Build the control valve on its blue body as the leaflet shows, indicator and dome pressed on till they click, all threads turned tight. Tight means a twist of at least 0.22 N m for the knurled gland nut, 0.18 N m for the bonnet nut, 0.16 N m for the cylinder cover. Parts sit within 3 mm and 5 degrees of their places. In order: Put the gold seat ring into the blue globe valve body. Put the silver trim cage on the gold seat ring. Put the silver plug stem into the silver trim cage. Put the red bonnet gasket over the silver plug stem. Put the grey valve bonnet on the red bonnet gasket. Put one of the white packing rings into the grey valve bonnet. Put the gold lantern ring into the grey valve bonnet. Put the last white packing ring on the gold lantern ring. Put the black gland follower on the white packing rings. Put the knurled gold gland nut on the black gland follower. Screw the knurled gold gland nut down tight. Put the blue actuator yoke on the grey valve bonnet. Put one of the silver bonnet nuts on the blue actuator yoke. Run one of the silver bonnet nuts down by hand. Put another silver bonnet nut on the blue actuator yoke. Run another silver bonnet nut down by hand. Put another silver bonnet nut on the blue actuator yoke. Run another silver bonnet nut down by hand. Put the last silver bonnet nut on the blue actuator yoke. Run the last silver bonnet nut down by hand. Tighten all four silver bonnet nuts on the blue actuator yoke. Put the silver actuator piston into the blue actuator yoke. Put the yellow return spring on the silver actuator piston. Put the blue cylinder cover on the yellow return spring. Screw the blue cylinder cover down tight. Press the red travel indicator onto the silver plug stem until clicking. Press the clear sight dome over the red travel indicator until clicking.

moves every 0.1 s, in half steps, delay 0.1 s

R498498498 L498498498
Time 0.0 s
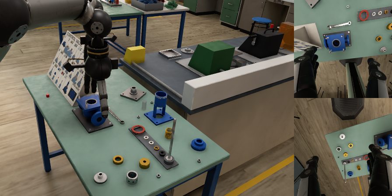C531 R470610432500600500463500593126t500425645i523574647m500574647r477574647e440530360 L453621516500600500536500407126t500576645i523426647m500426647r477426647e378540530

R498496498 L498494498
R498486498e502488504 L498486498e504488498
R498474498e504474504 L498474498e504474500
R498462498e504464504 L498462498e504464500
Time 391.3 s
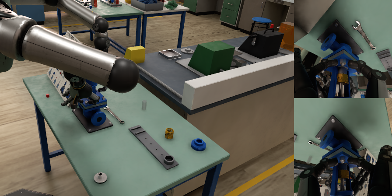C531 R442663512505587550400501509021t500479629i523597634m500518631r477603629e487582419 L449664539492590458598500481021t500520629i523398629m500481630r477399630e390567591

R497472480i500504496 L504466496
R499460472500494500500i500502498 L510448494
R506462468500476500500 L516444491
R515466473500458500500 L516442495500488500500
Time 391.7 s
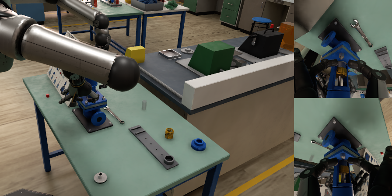C531 R442658508505587550400500508021t500479629i523602630m500518631r477603629e487579415 L451658538492591458598500481021t500520629i523397629m500481630r477398629e391564591

R525468483500446502500 L512432509498468500500
R528470497498440502500 L501426522496456500500
R528472507498438500500 L491424528496448500500
R529474513500438500500e509464518 L481430525496448500500
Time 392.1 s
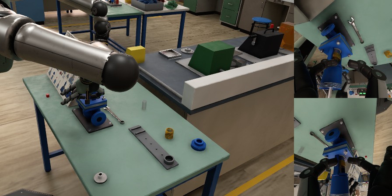C531 R446652504488587549403500476021t500479629i523603629m500518631r477603629e487571403 L454645539499590457600500497021t500520629i523397629m500481630r477398629e385559596

R531476518500438502500e512470537 L469444517496454500500
R531480522498440500500e513474555 L460470506498458500500
R531484528500440500500 L450502492498458498500
R527492529500440500500 L445530479496454498500
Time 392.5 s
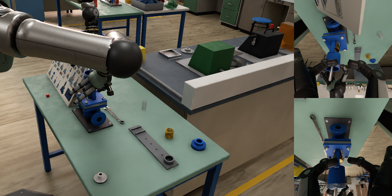C531 R454646508466587536428500430021t500479629i523603629m500518631r477603629e489564410 L448632544517589458593500538021t500520629i523397629m500481630r477398629e369558604

R524500533498438500500 L447546471496450498500e447538513
R518508535498438500500 L454558466498446498500e464540506
R514516535500438500500 L460564460498446498500e478550501
R509524530500440500500 L468564456498446496500e496554494
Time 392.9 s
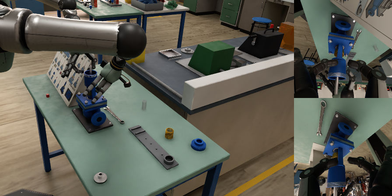C531 R459646515453587516468500405021t500479629i523603629m500518631r477603629e490559431 L438641538533588466572500569021t500520629i523397629m500481630r477398629e357566607

R505530528500438498500 L474568455498446496500e513558487
R501532522500438498500 L482560461498452496500
R497534522500438500500 L487550469498464498500
R493534518500446500500 L495538480500480498500
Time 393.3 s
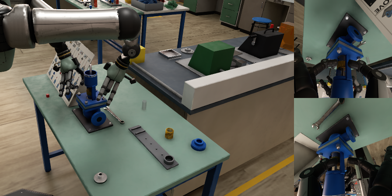C531 R460653520451587493514500401021t500479629i523603629m500518631r477603629e485556457 L433656530545587480540500592021t500520629i523397629m500481630r477398629e358579605

R493532512500458498500 L498528490
R494528506500474498500 L500518496500498500500
R494526500500488498500 L500508498
R496520494
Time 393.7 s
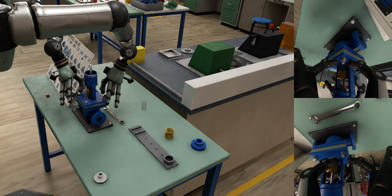C531 R459660524455587478545500410021t500479629i523603629m500518631r477603629e475557475 L432663527548587485531500595021t500520629i523397629m500481630r477398629e360585603

hold
hold
hold
hold
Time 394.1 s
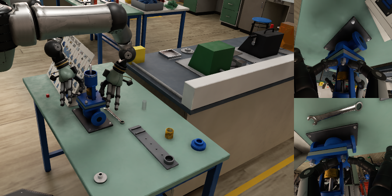C531 R459663523456587477546500411021t500479629i523603629m500518631r477603629e474558476 L432663527548587484531500595021t500520629i523397629m500481630r477398629e360585603

hold
L500498496
R500500496 L502498496
hold
R498498496
hold
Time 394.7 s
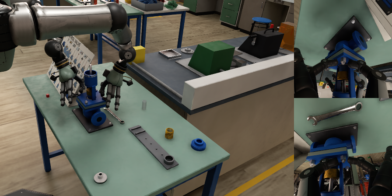C531 R459663523456587477546500411021t500479629i523603629m500518631r477603629e474559476 L433663527548587484531500595021t500520629i523397629m500481630r477398629e360585603

hold
R498502496500500502500t500503500m500497500 L498502498502500500500t500497500m500503501
R500504494t500505500m500495500 L498504498t500495500m500505501
Rm500495500 Lm500505500
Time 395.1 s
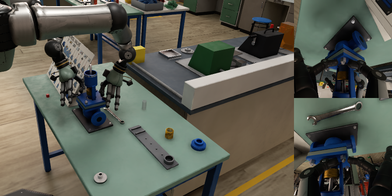C531 R459663523456587477546500411020t500480629i523603629m500518631r477603629e474559476 L433663527548587485531500595021t500520629i523397629m500481630r477398629e360585602

R498500496t500505500m500495500 Lt500496500m500505500
Rm500495500 Lt500497500m500505500
Rt500503500m500495500 Lt500497500m500505500
Rt500503497i500499501m500492495r500499501 Lt500498498m500507496
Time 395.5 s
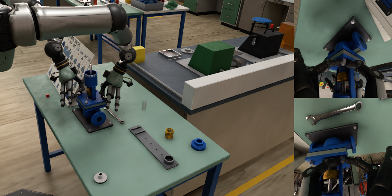C531 R459663523455586477546500411010t500485630i523603629m500512631r477603629e474559476 L433663527547587485531500595010t500515629i523397629m500487631r477398629e360585602

Rt500513490i500495505m500478483r500497503 Lt500488491i500503502m500521485r500505504
Rt500521483i500494505m500468470r500494505 Lt500480484i500506505m500531472r500506505
Rt500522482i500494505m500467468r500492506 Lt500484488i500506505m500526479r500506505
Rt500523482i500494505m500465467r500493505 Lt500486491i500506505m500524483r500506505
Rt500523482i500494505r500494505 Lt500489494i500506505m500519488r500506505
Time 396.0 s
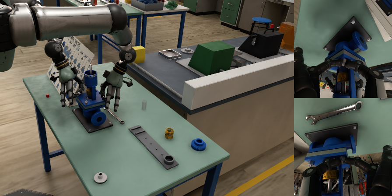C531 R459664523455586477546500411007t500486628i523598633m500511630r477597634e475559476 L433664527547587485531500595007t500514628i523402633m500489630r477402633e360585602

Ri500493505r500493504 Li500507505r500507505
Rt500523481i500494504r500493504 Li500507505r500507504
Rm500465466r500496503 Lr500507504
Ri500496503 Li500505503r500507504
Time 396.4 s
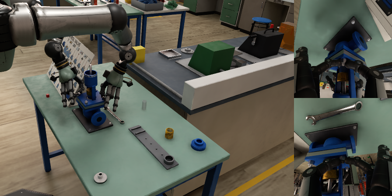C531 R459663523455586477546500411007t500486629i523590639m500511631r477588640e474559476 L433664527547587485531500595007t500514628i523409639m500489630r477410639e360585602

R498498498500504500500i500495503 L498498498500502500500r500507504
R498500498500516500500 L498498498500516500500r500507504
R498500498500528500500i500499500 L500498498500526500500i500503501
R498500498500522500500i500499500 L500498498500520498500
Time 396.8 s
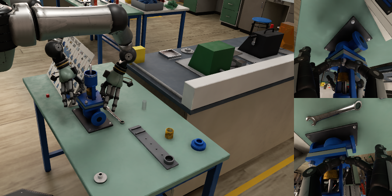C531 R459663523455586479542500409007t500486629i523585642m500511631r477589640e476559474 L433664527546587482535500594007t500514628i523414642m500489630r477418643e359585603

Ri500498501 Lt500487492i500503502m500523484
R498500498500504500500i500496502 Lt500484490i500505502m500526480
Lt500482488m500529476
L498498498502502500500t500479485i500502501m500533470
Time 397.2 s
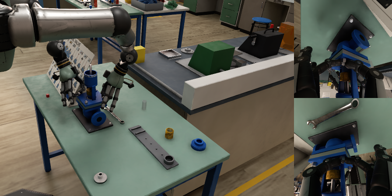C531 R459663523453586483534500406007t500486629i523583643m500511631r477589640e478561471 L433663527546586478543500590007t500514628i523417643m500489631r477420645e357584603

Ri500497501 L498500498502512502500t500477482i500502501m500535466
L498500498500522502500
L498500498500516500500
Ri500498501 Lm500535465
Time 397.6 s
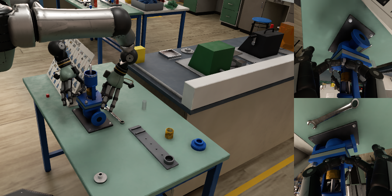C531 R459663523453586483534500406007t500486629i523579644m500511631r477589640e478561470 L433663527543587475550500586007t500514628i523421645m500489631r477420645e357583604

hold
hold
L498500498500518500500
L498500498500534500500
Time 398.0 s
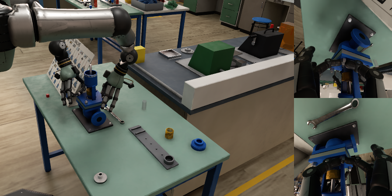C531 R459663523453586483534500406007t500486629i523578645m500511631r477589640e478561470 L433663527542587474553500585007t500514628i523422645m500489631r477420645e357583604

L500500498500538500500e508482504
L500500498502536500500
L500500498502538500500
L500500498500536500500
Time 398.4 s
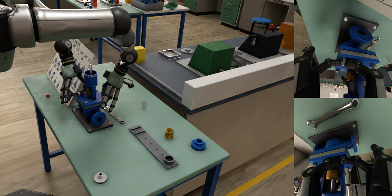C531 R459663523453586483534500406007t500486629i523578645m500511631r477589640e478561470 L433663527534587463574500567007t500513628i523422645m500488631r477420645e357580605

L498500498500522500500
hold
hold
L498500498502518500500
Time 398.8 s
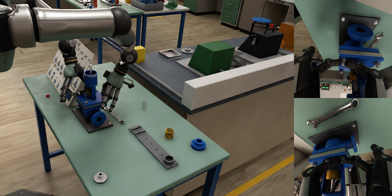C531 R459663523453586483534500406007t500486629i523578645m500511631r477589640e478561470 L432663527528587459582500557007t500513628i523422645m500488631r477420645e359579605

L500500498502530500500
L500500498500522500500
L498500498500510498500
hold
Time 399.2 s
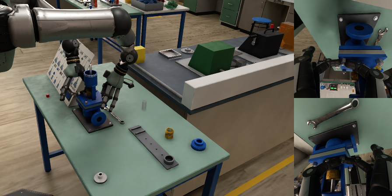C531 R459663523453586483534500406007t500486629i523578645m500511631r477589640e478561470 L432663527522587455589501546007t500513628i523422645m500488631r477420645e361578604

Lt500478482m500536463
Rt500519486m500470475 Lt500482487m500530474
Rt500507496m500488494 Lt500493496m500513493
Rt500499500m500499500 Lt500501500m500501500
Rm500501500 Lm500499500
Rt500499500 L500500498502502500500t500501500
Rt500499500m500501500 Lt500501500m500499500
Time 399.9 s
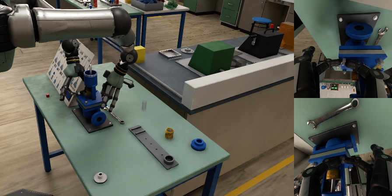C531 R459663523453586483533500406009t500485629i523578645m500512631r477589640e478561470 L432663527523586455589500545009t500515629i523422645m500488632r477420645e361578604

Rt500497500m500502500 Lt500503500m500497500
Rt500493500i500508496m500507500r500504497 Lt500507500i500492496m500493499r500492496
Rt500493500i500514492m500507499r500509493 Lt500508500i500486492m500492499r500487492
R498498498t500494500i500516491m500504499 Lt500508500i500486492m500493499r500486492
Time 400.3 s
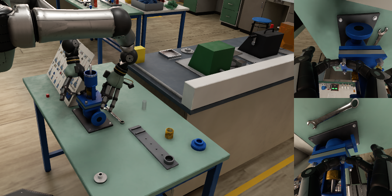C531 R459664523452586483533500405014t500483629i523579645m500515631r477589640e478561470 L432663527522587455590500544014t500517628i523421645m500485631r477419644e361578604

Ri500515490r500507495 Lt500506501i500487491m500498500r500488492
Rt500499500i500512491 Li500488491m500501500r500489491
Rt500502500i500509493r500509493 Li500490492m500502500
Lt500501501
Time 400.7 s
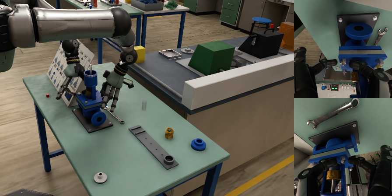C531 R459663523453586483533500405024t500477629i523595635m500519630r477595636e478561470 L432664527522587455590500544026t500523628i523406636m500479630r477405635e361578604

Rr500504496 Lm500501500r500493494
Ri500501499r500503497 Lt500499501
Rr500503497 Li500499499
R502496498 L498496498t500499501r500498498
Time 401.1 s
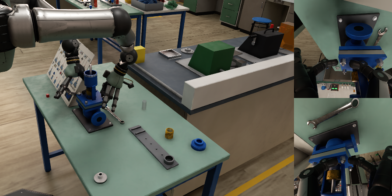C531 R459663523453586483533500405022t500479629i523602629m500519630r477599632e478561470 L432663527522587456590500544025t500524629i523398630m500481630r477399631e361578604

R514478501 L482476507502506502500t500498501
R528458505500502500500i500502498 L463456518504510502500
R538452506500518500500 L438460533508518504500t500497500
R540458502500536500500r500504496 L418480542512524507500t500498499
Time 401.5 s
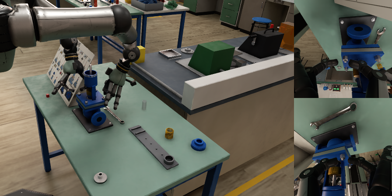C531 R463659524452586484532500405022t500479629i523601631m500519630r477600632e478558471 L428659529520587456591500541023t500522630i523398629m500481630r477397629e358574606

R539458486500552500500 L412504548514528507500e457470512
R530460465500560500500 L414524548516528507500e460484508
R510468448502560500500 L420538548516528507500e462496506
R489476439502562500500 L422548550514528505500
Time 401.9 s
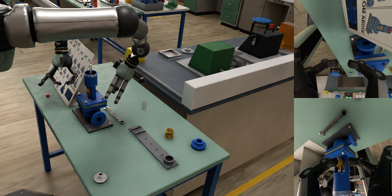C531 R470651523450587498502499400022t500479629i523601631m500519630r477600632e486556453 L412658539510592461597500525021t500520629i523398629m500481630r477397629e347568609

R469488442500562500500 L423552554516528505500
R454498450500562500500 L423554554516528503500
R444510463500562500500e491532391 L429552557516528503500
R439520475502562500500e488534417 L431548559516526503500
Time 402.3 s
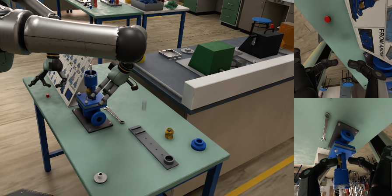C531 R466647511457587524452500412022t500479629i523601631m500519630r477600632e490563421 L393670552499596472600502501021t500520629i523398629m500481630r477397629e338570609

R436524489502562500500e487534441 L443538553512522501500
R438528497500562500500 L456528544510518498500
R438530507500562500500 L469518531508512500500
R443530513502560500500 L481508517506508500500
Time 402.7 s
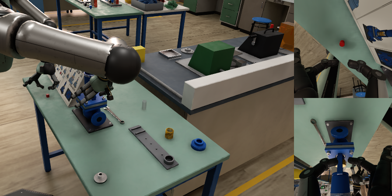C531 R453652508473587541417500444022t500479629i523601631m500519630r477600632e488570407 L380679564494598482599503484021t500520629i523398629m500481630r477397629e329571609

R453530512502550500500 L492504508
R468528508502534500500
R484526505500518500500
R494524502
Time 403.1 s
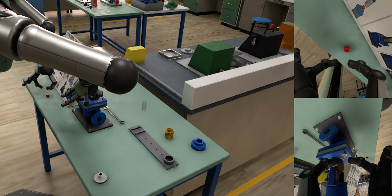C531 R443659511489587549402500479022t500479629i523601631m500519630r477600632e487579411 L378681567493599484598504481021t500520629i523398629m500481630r477397629e328571609

R498514500
hold
hold
hold
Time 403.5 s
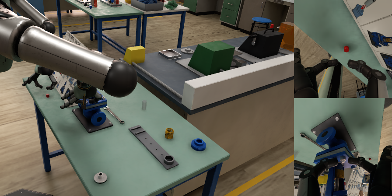C531 R442663512490587549402500481022t500479629i523601631m500519630r477600632e486582412 L378681567493599484598504481021t500520629i523398629m500481630r477397629e328571609

R500502498t500503500i500502498m500497500r500503497
R498506500t500505500m500495500
hold
R498500498t500504500i500502498m500495500
Rt500503500m500495500
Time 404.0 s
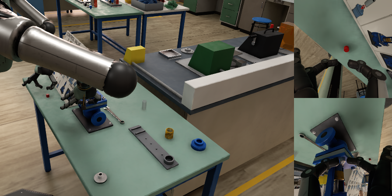C531 R442663512490587549402500481015t500483629i523600631m500515630r477599632e486582412 L378681567493599484598504481021t500520629i523398629m500481630r477397629e328571609

Rt500503500m500495500
Rt500499500m500499500
Rt500508495i500501499m500486491r500502498
Rt500517488i500498501m500473478r500499501
Rt500520485i500495504m500470473r500496503
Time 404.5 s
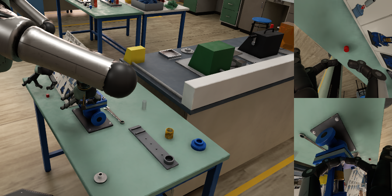C531 R442663511490587549402500481009t500485629i523600632m500512630r477599632e486582412 L378681567493599484598504481021t500520629i523398629m500481630r477397629e328571609

Rt500516489i500493506m500474480r500493505
Rt500515491i500493505m500477484r500492506
Rm500476483r500493505
Rt500517489m500473480r500493504
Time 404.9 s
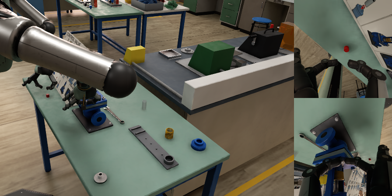C531 R442663512490587549402500481007t500486628i523590639m500511630r477592638e486582412 L378681567493599484598504481021t500520629i523398629m500481630r477397629e328571609

Rt500514491i500496502m500477483r500496503
Rt500511494i500496502m500481488r500496502
Rt500513492i500496502m500477485r500496502
Rt500511494i500495502m500481488r500498501
R500500500i500496502r500497501
Ri500496502r500497501
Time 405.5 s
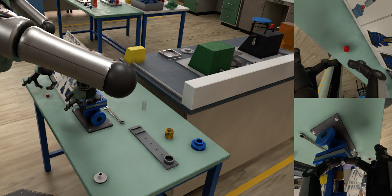C531 R442663511490587549402500481007t500486628i523583643m500511630r477584643e486582412 L378681567493599484598504481021t500520629i523398629m500481630r477397629e328571609

Rt500512493i500496502m500479486
Rt500514490m500476482r500497501
Rt500517488m500473478r500497501
Rt500519487m500470475
R500500500502506498500t500522483i500499500m500466468
R500500500502518498500t500523482m500465467
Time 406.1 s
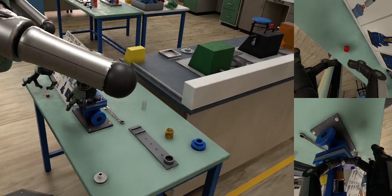C531 R442663511490587549402500481007t500486628i523579645m500511630r477578645e486582412 L378681567493599484598504481021t500520629i523398629m500481630r477397629e328571609

R500500500500526500500e501504512
R500500500500528500500
R500500500500524500500m500465466
hold
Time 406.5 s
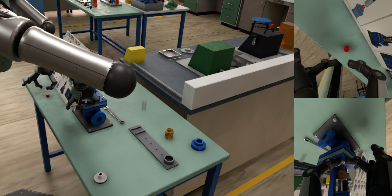C531 R442663511499587550400500498007t500486629i523578645m500511631r477578645e486583414 L378681567493599484598504481021t500520629i523398629m500481630r477397629e328571609

hold
hold
R500498498500500500500
hold
hold
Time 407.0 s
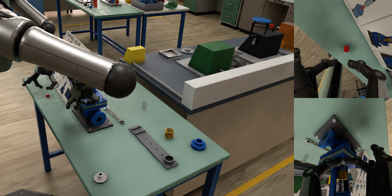C531 R442663511500587550400500500007t500486629i523578645m500511631r477578645e486584414 L378681567493599484598504481021t500520629i523398629m500481630r477397629e328571609

hold
R498498498500500500500
hold
hold
hold
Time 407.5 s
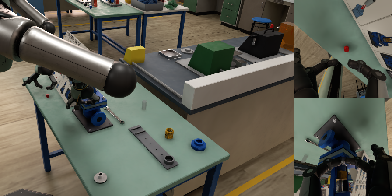C531 R442663511500587550400500499007t500486629i523578645m500511631r477578645e486584414 L378681567493599484598504481021t500520629i523398629m500481630r477397629e328571609

Rt500517488m500472478
Rt500505497m500490495
Rt500499500m500499500
Rm500501500
Rt500499500
Rt500499500m500501500
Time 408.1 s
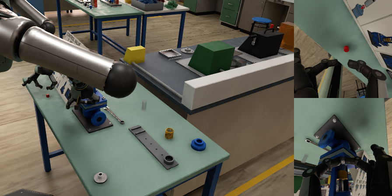C531 R442663511500587550400500500008t500485629i523578645m500511631r477578645e486583414 L378681567493599484598504481021t500520629i523398629m500481630r477397629e328571609

Rt500496500m500503500
Rt500493499i500509495m500507499r500509495
Rt500493500i500516491r500517491
R500500498t500497500i500517491m500504499r500517491
Ri500513492m500501500r500513491
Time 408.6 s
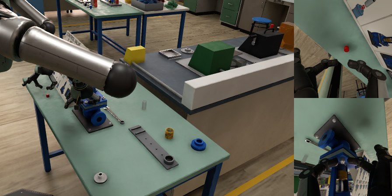C531 R442663511500587550400500500022t500479629i523588640m500518631r477589639e486584414 L378681567493599484598504481021t500520629i523398629m500481630r477397629e328571609

Rt500501500i500510492r500508493
Ri500507494r500507494
Ri500506495r500508493
hold
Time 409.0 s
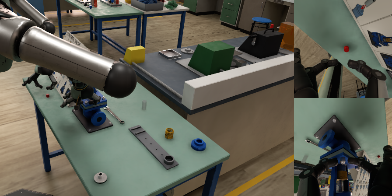C531 R442663511500587550400500500022t500479629i523599632m500519631r477596635e486584414 L378681567493599484598504481021t500520629i523398629m500481630r477397629e328571609

hold
R501482488502504500500
R501468478
R499468472
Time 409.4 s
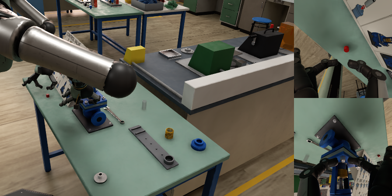C531 R442661510501586550400500502021t500479629i523603629m500519631r477601631e486583413 L378681567493599484598504481021t500520629i523398629m500481630r477397629e328571609

R499478472 L498498498
R499486480
R499492488
R498496494
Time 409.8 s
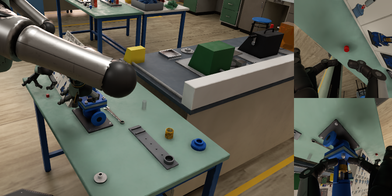C531 R442657505501586550400500502021t500479629i523603629m500519631r477601631e486580408 L378681566493599484598504481021t500520629i523398629m500481630r477397629e328571609

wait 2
Rt500500501
Rt500494507m500506506
Rt500479515m500523515
Rt500459518m500543517
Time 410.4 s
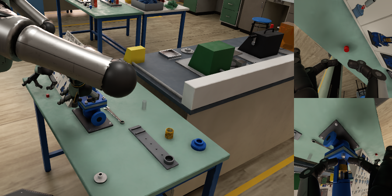C531 R442657505501586550400500502022t500479629i523603629m500519631r477601631e486579408 L378681567493599484598504481021t500520629i523398629m500481630r477397629e328571609

Rt500454511m500548510
Rt500462503m500535502
Rt500477498m500518498
Rt500489497
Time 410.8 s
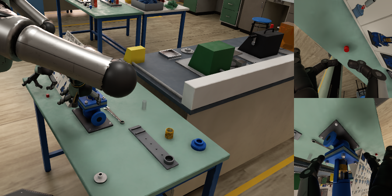C531 R442657505501586550400500502115t500435648i523603629m500568648r477601631e486579408 L378681567493599484598504481021t500520629i523398629m500481630r477397629e328571609

hold
hold
Lt500506506m500494506
Lt500521515m500477515
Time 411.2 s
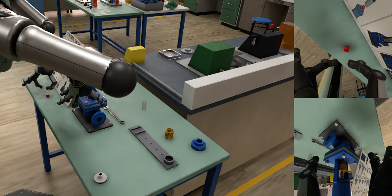C531 R442657505501586550400500502126t500426645i523603629m500574647r477601631e486579408 L378681567493599484598504481021t500520629i523398629m500481630r477397629e328571609

Rt500499500 Lt500541518m500457517
Lt500547512m500452510
Lt500539503m500465502
Lt500524498
